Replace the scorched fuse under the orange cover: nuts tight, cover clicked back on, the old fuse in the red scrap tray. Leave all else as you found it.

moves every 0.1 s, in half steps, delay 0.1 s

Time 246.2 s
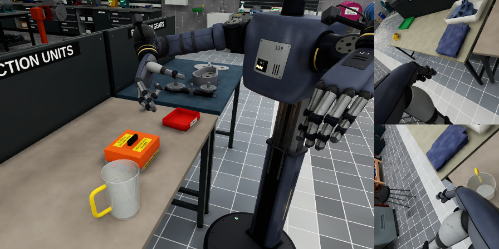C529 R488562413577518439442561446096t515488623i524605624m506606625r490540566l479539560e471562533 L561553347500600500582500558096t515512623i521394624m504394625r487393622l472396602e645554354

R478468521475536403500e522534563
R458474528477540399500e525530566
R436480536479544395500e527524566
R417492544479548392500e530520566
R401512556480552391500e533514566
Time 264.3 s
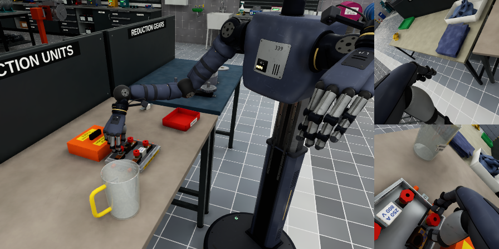C529 R434649472501600500463500407032t515523624i524570625m506570625r490540566l479539560e506610537 L562553347500600500582500558096t515512623i521394624m504394625r487393622l472396602e645554354

R500500497500610500500e574548463
R500500497501610502500
R500500497500610500500
R500502497502608499500e533518422
R500502497502606499500e496500449
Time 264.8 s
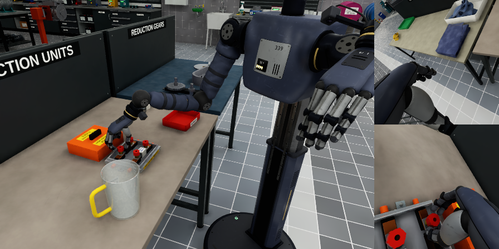C529 R434649472501600499402500482032t515523624i524570625m506570625r490540566l479539560e522620522 L562553347500600500582500558096t515512623i521394624m504394625r487393622l472396602e645553354

R500502497503606500500e461484467
R499500498503608497500e440472464
R497500503502610499500e442466442
R498500501502608499500t500502500i500497500m500497500
R502498496503588497500t500504500i500495500m500496500
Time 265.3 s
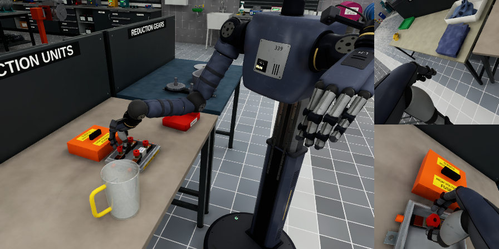C529 R434650472499600499424500565032t515523624i524570625m506570625r490540566l479539560e512615513 L561553348500600500582500558096t515512623i521394624m504394625r487393622l472396602e645554354

R503498495503562497500m500496500
R502498499502516499500t500504500i500495500m500496500
R501500502500470500500t500503500i500495500m500495500
R500502503500430500500t500503500i500495500m499500500e514526572
R501500502500404500500t500501500i499499500m500499500
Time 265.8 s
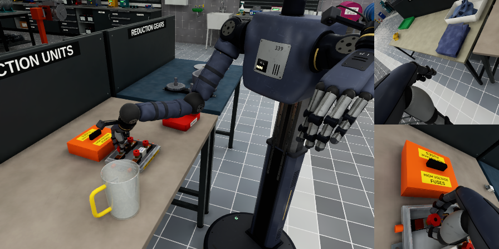C529 R434649471500600500431500573022t516527624i524563626m506565626r490540566l479539560e511613508 L561553347500600500582500558096t515512623i521394624m504394625r487393622l472396602e645554354

R503500500500392500500t500508498i499497499m500497499r500500499l500500499
R502502499500390500500t500515496i498494498m500493498r500500497l500500497e502504616
R500502500500390500500t500517495i499492497m500492497
R501500502500390500500t500517495i499491497m500491497r500500497
R500500503500390500500r500500497l501500498
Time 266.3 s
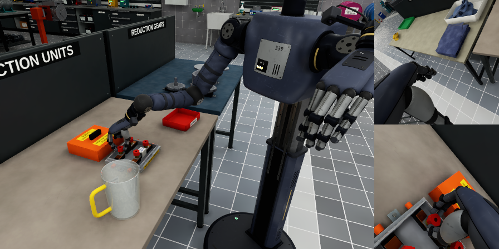C529 R435649471500600501402500481020t516529624i524562625m506565625r490540563l479539557e510613537 L562553347500600500582500558096t515512623i521394624m504394625r487393622l472396602e645554354

R498500501499390498500r500500497l501501498
R498500501499396498500r500500497l501501498
R498500501497402500500r500500497l500500498
R498500501497404500500
R497500503499404498500t501517495r500501498l500500498
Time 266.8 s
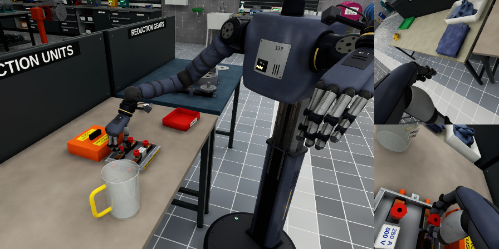C529 R435649471500600501457501409020t515528624i524562625m507564625r491540559l479540554e498599551 L562553347500600500582500558096t515512623i521394624m504394625r487393622l472396602e645554354

R497500503499404498500
R496500501499398498500
R497500500499392498500r499501499l500501499
R497500500497390500500
R496500498500398500500
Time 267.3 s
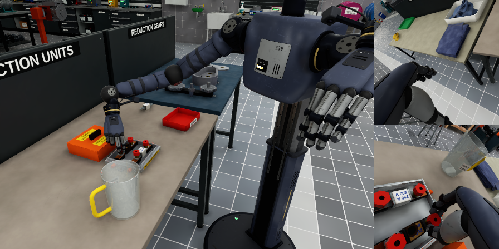C529 R435649472500600500548500412020t516529624i524562625m507564625r490541557l479541552e484590533 L562553347500600500582500558096t515512623i521394624m504394625r487393622l472396602e645554354

R497500497500418500500r500501499l500501499
R497498497500444500500t500510498i499495499m499495498
R499498498500472500500t499502500i500499500m500499500r500500501l500499500
R499498498t499499500i500501500m500501500r500499501l500499501
Rt499498500i500502500m500503500
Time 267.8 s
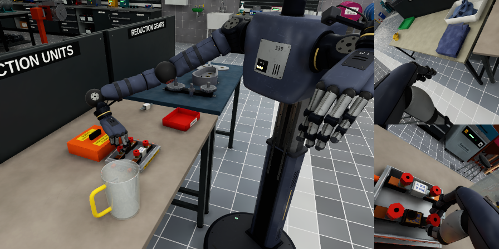C529 R435649472500600500581500441022t517527625i525563626m506565626r490541557l478541552e479583518 L562553347500600500582500558096t515512623i521394624m504394625r487393622l472396602e645554354

Rt499497500i500503500m500504500
R499498498t499496500i500504500m500504500
hold
Rt499499500i500504500m500502500r500500502l501499502
Ri499503500r500499504l501498503e496492501
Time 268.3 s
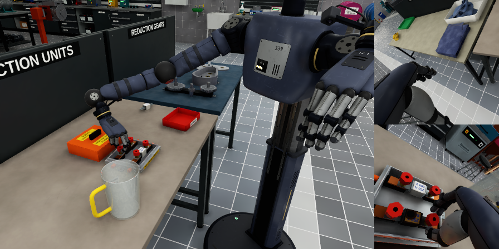C529 R434649471500600500581500441031t516523624i525568626m506570626r490541558l478540553e479583518 L561553347500600500582500558096t515512623i521394624m504394625r487393622l472396602e645554354

R500500500500518500500l501499505
R498500501500542500500t499500500
R501502502499570498500r500500502l500500503
R500500503500594500500r500500502
R501500504500604500500r500500502l500500502
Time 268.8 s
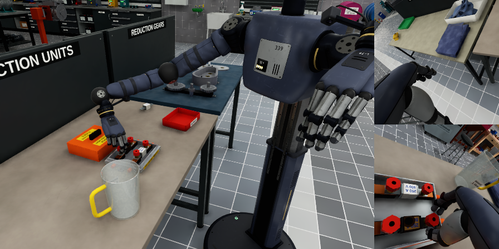C529 R434649471500600501545501411032t515523624i524570626m506570626r490540563l478539558e484589534 L561553347500600500582500558096t515512623i521394624m504394625r487393622l472396602e645553354

R501500502497604500500r500500502
R503500497497600500500r500500502
R503500497500594500500r500500502
R502500499500588500500e537522537
R499500498498588501500
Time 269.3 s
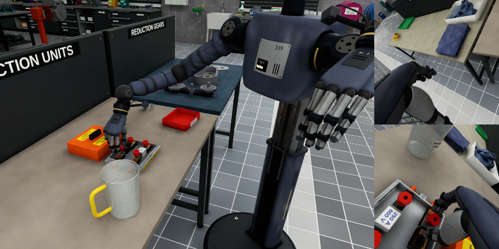C529 R434649472500600501458501409032t515523624i524570626m506570626r490540566l478539559e495595552 L562553347500600500582500558096t515512623i521394624m504394625r487393622l472396602e645553354

R500500497498588501500
R502500499500594500500
R500502500500604497500
R499502498502610499500
R499502498502610499500
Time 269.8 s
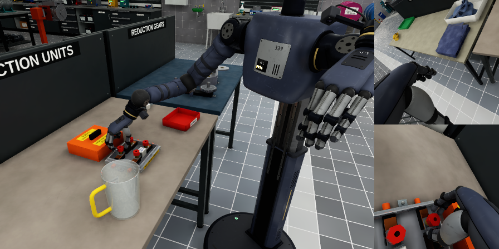C529 R434649471501600499403500476032t515523624i524570626m506570626r490540566l478539559e505608543 L562553348500600500582500558096t515512623i521394624m504394625r487393622l472396602e645554354

R500502500502610499500
R500502500503610500500
R502502499503610500500
R502502499502610499500t500502500i500497500m500498500
R503500497502594496500t500505500i500494500m500494500
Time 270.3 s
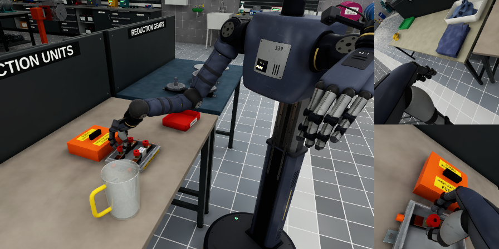C529 R434649472499600499428500569032t515524624i524570626m506570626r490540566l478539559e508613513 L562553347500600500582500558096t515512623i521394624m504394625r487393622l472396602e645554354

R503500497502572496500t500505500
R503500497503528497500t500505500i500494500m500494500
R502500499502478499500t501500500i500494500e500504521
R501500502500436500500t500501500i500498500m500498499
R501502502500408500500t501508498i499496499m500495498r500500499l500500499
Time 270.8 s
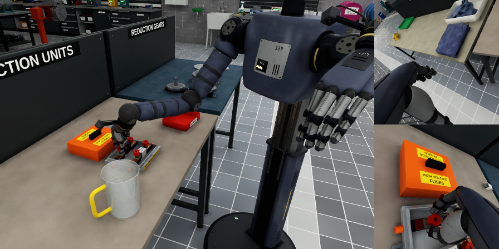C529 R434649471500600500434500575023t515526625i524563626m506565626r490540566l478539559e507612510 L561553347500600500582500558096t515512623i521394624m504394625r487393622l472396602e645553354

R503502500500394500500t501516496i499495498m500494497r500500497l501500497e508514614
R502500499500390500500t501520494i499492497m499492497
R500500500500390500500t500518495r500500497
R500500500499390498500t500518495i499491497m500491497r500500497l501500498
R501500502499390498500m500491497l500500498
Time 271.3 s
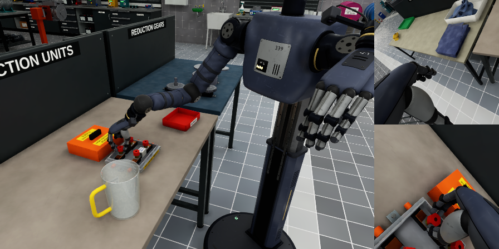C529 R434649471500600501401500485020t515529624i524563625m506564625r490540562l479539556e507610539 L562553347500600500582500558096t515512623i521394624m504394625r487393622l472396602e645554354

R500500500497390500500r500500497l500500498e459440588
R500500500497396500500r500500497l500500498
R498500501497404500500
R498500501499410498500r500501498l500501498
R498500501499412498500
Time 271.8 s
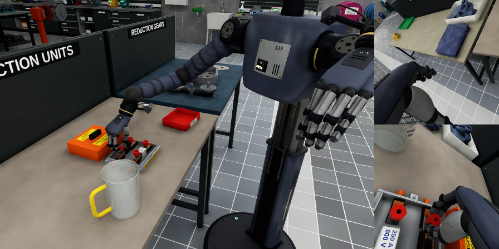C529 R435649471500600501453501412020t515529624i524562625m506564626r491540558l479540553e496595553 L562553348500600500582500558096t515512623i521394624m504394625r487393622l472396602e645554354

R497500500499412498500
R497500500498406501500r499501499l500501499
R497500500498400501500
R497500500500396500500
R497500500500392500500r500501499l500501499
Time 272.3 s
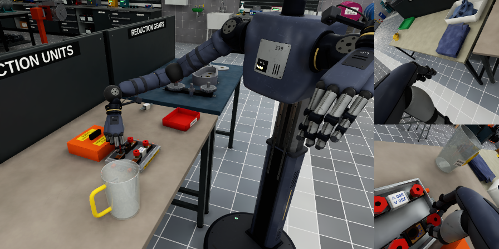C529 R435649472500600500538500407020t515529624i524562625m506564626r490541557l478541552e485590537 L562553348500600500582500558096t515512623i521394624m504394625r487393622l472396602e645554354

R499500498500406500500
R497500497502428499500t500516495i498492498m500492497
R499498498502456499500t500508498i499497499m500497499
R499496498t499500500i500501500m500501500r500499501l500499501
Rt499498500i500501500m500502500
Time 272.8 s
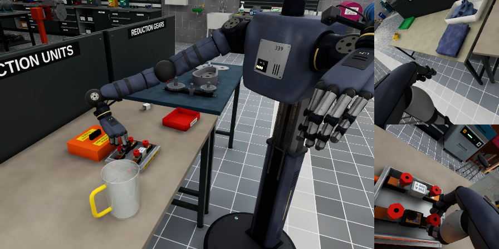C529 R435649472501600499581499441022t516528625i524564626m506565626r490542556l478542551e478582518 L561553347500600500582500558096t515512623i521394624m504394625r487393622l472396602e645554354

Rt499497500i500502500m500503500
R500498500501500502500t499496500i500503500m500504500
R500500500t499496500i500506500m500505500r500500502l501500501
Rt500498500i500505500r500501504l500500503
Ri499503500r500500505l501499503
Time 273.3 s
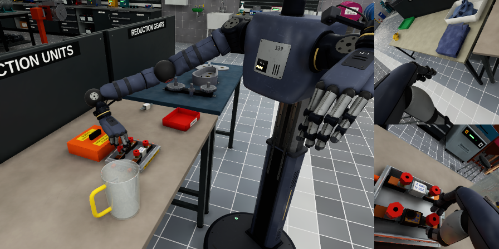C529 R434649471500600500581500441032t515523625i524570626m506570626r490541559l478541553e478582518 L562553347500600500582500558096t515512623i521394624m504394625r487393622l472396602e645554354

R500500500500504500500l500499502e495494507
R500500500500522500500m500499500l501498504e503506531
R501500502500546500500r500500502
R501502504500576500500r500500502
R500500503500596500500i500499500r500500502l500500502
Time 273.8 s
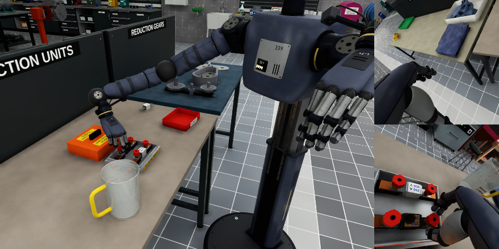C529 R434649471500600501558501418032t515523625i523571626m506570626r490541564l479539558e481586530 L561553347500600500582500558096t515512623i521394624m504394625r487393622l472396602e645553354

R500498503499604498500r500500502
R500498500497604500500e543516600
R503500497498600501500e542516577
R503500497498592501500e546530548
R500500497498588501500
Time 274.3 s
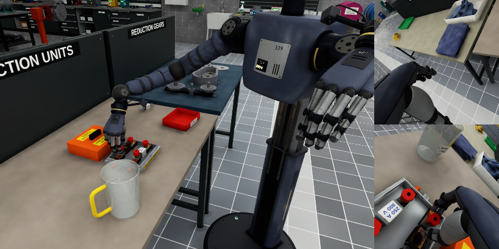C529 R434649472500600500470500404032t515523625i523570626m506570626r490541565l478539559e493593552 L562553347500600500582500558096t515512623i521394624m504394625r487393622l472396602e645553354

R499500498500588500500e538534510
R499500498500588500500
R500502500500596500500
R500502500500606500500
R499502498500610500500
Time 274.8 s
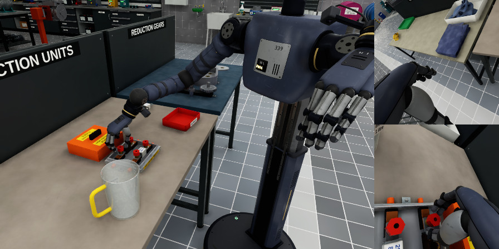C529 R434649471500600499408500460032t515523625i523570626m506570626r490541565l478539559e503605547 L561553348500600500582500558096t515512623i521394624m504394625r487393622l472396602e645554354

R499500498502610499500
R500500500502610499500
R500502500502610499500
R502502499503610497500
R502502499503608497500t500504500i500495500m500496500
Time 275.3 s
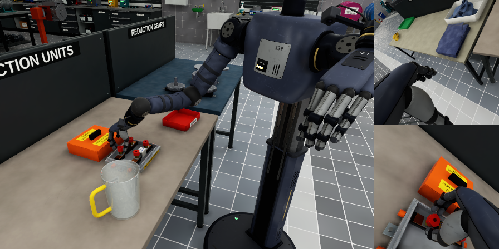C529 R434649472500600498418501557032t515523625i523570626m506570626r490541565l478539559e508613519 L562553347500600500582500558096t515512623i521394624m504394625r487393622l472396602e645554354

R502500496503590497500t500506500i500494500m500494500e482476402
R505500496503564497500i500494500m500494500
R502500499502518499500t500506500i500493500m500494500
R500500500502470499500t500503499i500497499m500497499
R501500502500430500500t501509497i499495498m500494497r500500499l500500499
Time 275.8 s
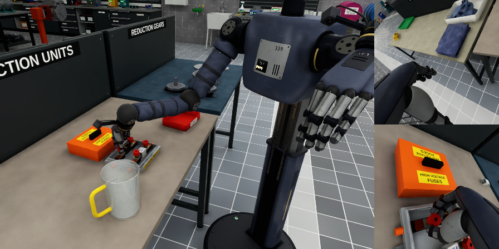C529 R434649471500600500443500582022t515527625i524563626m506565627r490541565l478539559e506610507 L561553347500600500582500558096t515512623i521394624m504394625r487393622l472396602e645554354

R503502500500404500500t501516495i499493497m500492496r500500497l501500497e512518603
R503500500500392500500t501519494i499492497m500491496
R501500502500390500500i499491498r500500497l501501497
R500500500500390500500r500500497l501501497
R500500500499390498500t500517495e478462610
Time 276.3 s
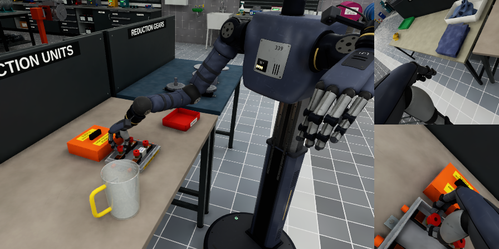C529 R434649471500600501400500502020t516529624i524563626m507564625r490541561l479540555e507611535 L562553347500600500582500558096t515512623i521394624m504394625r487393622l472396602e645553354

R500500500499390498500i498492497r500500497l500500498
R501500502497390500500l500500498
R501500502497398500500r500501497l500500498
R498500501499408498500
R498500501499412498500
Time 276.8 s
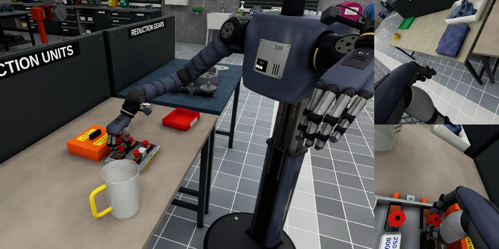C529 R435649471500600501441501419020t515529624i523563625m507564625r490541558l479540552e497596553 L561553347500600500582500558096t515512623i521394624m504394625r487393622l472396602e645553354

R498500501499414498500t501517495r499501499l500501499
R498500501498412501500
R497500500498406501500
R497500500499400498500r500501499l500501499
R497500500499394498500
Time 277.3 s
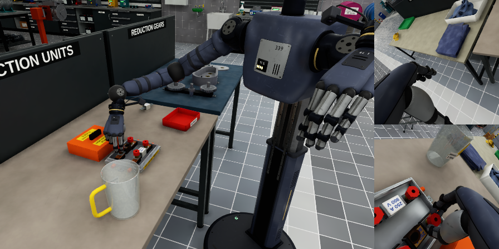C529 R435649472500600500521500402020t516529624i523563625m507564625r490542557l478541551e487590542 L562553348500600500582500558096t515512623i521394624m504394625r487393622l472396602e645553354

R497500500500392500500
R497498500500408500500
R499498498502432499500t500515496i499493498m499493497
R499498498502460499500t500506499i500497499m500497499
R499496498t500499500i500501500m500501500
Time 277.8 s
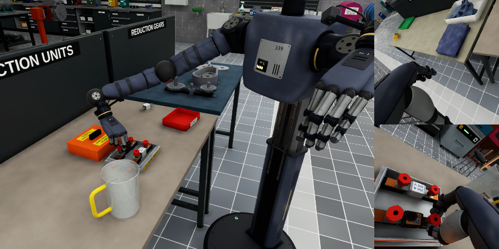C529 R435649472500600499580499440020t517528624i524563625m506564625r490543556l478542551e478582519 L562553347500600500582500558096t515512623i521394624m504394625r487393622l472396602e645553354

Rt499498500i500502500m501502500
Rt499497500i499503500m500503500
Rt499496500i499503500m500504500
Ri500503500
Rt499498500i500503500m500503500r500499502l500499502
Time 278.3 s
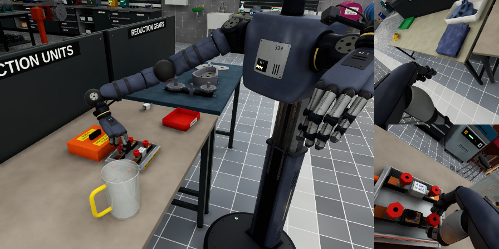C529 R434649471501600500581499441030t516524624i523568626m507569626r490543556l478542551e478582518 L561553347500600500582500558096t515512623i521394624m504394625r487393622l472396602e645553354

Rr500499504l500499503
R500500500501518502500t499500500r500497505l501498506e500504531
R500500500501540502500r500499506l500500504
R501502504500570500500r500500504l500500502
R500500503499594498500r500500504l500500502
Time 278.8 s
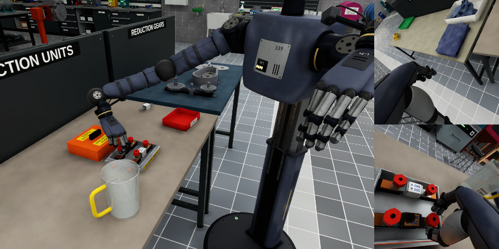C529 R434649471500600501561501421032t515523624i523570625m507570626r490541563l478540556e480585529 L561553347500600500582500558096t515512623i521394624m504394625r487393622l472396602e645553354

R501498502497606500500r500500502
R501498502498606501500r500500502
R503500500498598501500r500500501l500500502
R502500496497590500500e543526550
R500500497497586500500e543534529
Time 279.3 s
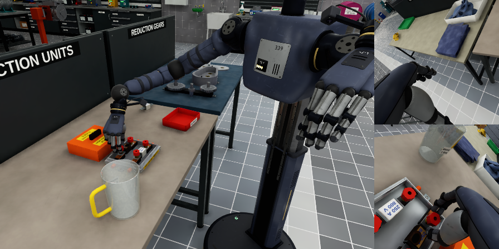C529 R434649471500600500475500403032t515523624i523570625m507570626r490540566l478540559e492591552 L562553347500600500582500558096t515512623i521394624m504394625r487393622l472396602e645553354

R500500500500586500500l501499501
R500500500500584500500
R502500499500590500500
R499500498500600500500
R499502498502608499500
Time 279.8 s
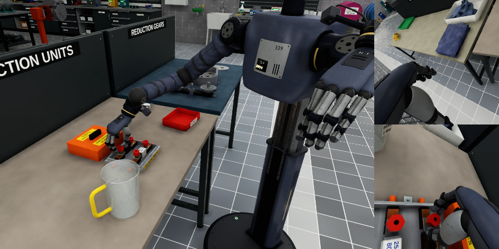C529 R434649471500600499412500453032t515523624i523570625m507570626r490540566l479539560e501602550 L562553348500600500582500558096t515512623i521394624m504394625r487393622l472396602e645553354

R500502500502610499500
R500500500503610500500
R500502500503610500500
R500502497502610499500
R502502499502612499500
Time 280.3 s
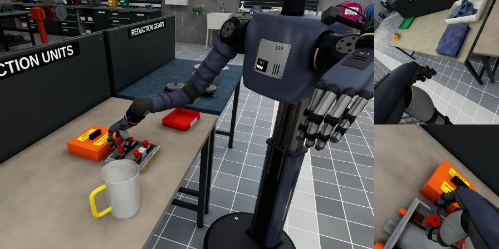C529 R434649472500600499413500550032t515523624i523570625m507570626r490540566l479539560e507612522 L562553347500600500582500558096t515512623i521394624m504394625r487393622l472396602e645553354

R502500499503598497500t500505500i500495500m500494500
R503500497503576497500
Rt500505500i500495500m500494500
R502500499502488499500t500505500i500495500
R501500502500444500500t500500499i500494500m500499499e505516561
